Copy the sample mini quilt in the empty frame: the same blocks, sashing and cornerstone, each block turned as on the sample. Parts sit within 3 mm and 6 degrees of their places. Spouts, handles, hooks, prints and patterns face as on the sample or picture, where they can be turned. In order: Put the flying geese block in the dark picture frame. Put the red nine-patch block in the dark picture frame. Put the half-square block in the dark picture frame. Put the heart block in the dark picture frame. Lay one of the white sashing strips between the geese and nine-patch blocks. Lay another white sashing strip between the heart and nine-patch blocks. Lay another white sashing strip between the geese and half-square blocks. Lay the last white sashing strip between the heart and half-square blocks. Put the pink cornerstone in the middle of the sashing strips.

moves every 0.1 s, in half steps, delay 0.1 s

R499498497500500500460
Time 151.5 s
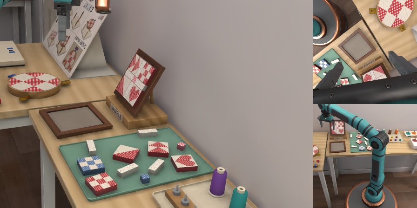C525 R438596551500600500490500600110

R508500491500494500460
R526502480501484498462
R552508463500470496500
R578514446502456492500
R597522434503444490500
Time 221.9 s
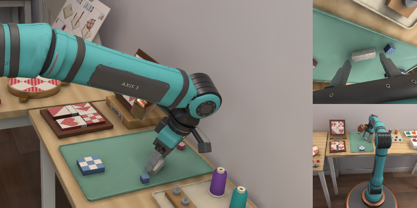C525 R510654480465592517455500411069

hold
R498500499500500500500
hold
R498498499500500500483
hold
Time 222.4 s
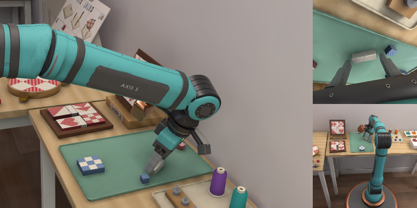C525 R510655480465592518454500411069

hold
hold
R498492499
R498482499
R491464504
R478448515499504497500
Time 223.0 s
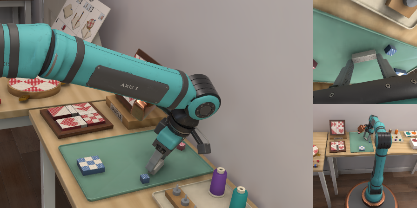C525 R510654480466592518454500411056

R453442533498510496500
R425448556497516494500
R402460572496522491500
R390474581494524490500
R386482584494526490500
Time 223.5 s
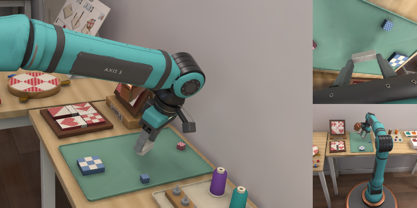C525 R498644490471594518446500416056

R386490584495524493500
R386492584495526493500
R386494584495526493500
R385498586493526491500
R385500586493524491500
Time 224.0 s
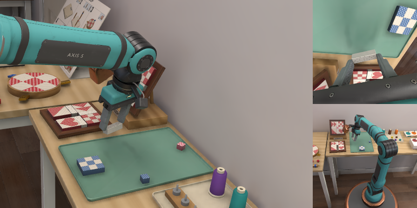C525 R477642506480596518432499426056

R385502586493524491500
R385504586493524491500
R388508585492526493500
R391514582492524493500
R408522569493520496500
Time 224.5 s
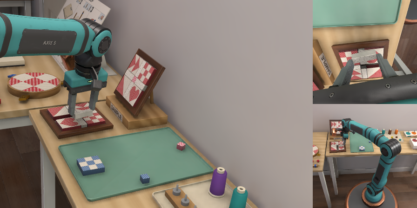C525 R454643524489598514420500439056

R432528548497514498500
R462528526498508499500
R482518510
hold
hold
